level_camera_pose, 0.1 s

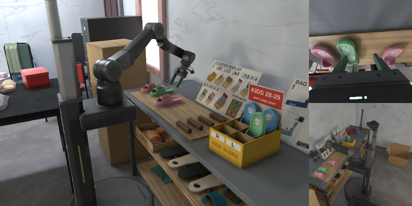R 122 536 1811, -50 83 -25, 45 0 -89, 79. Base. Camera 621, -1 35 94, 100 4 0
R530634703450583475545500411079 B500500500

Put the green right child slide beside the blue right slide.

B501527501
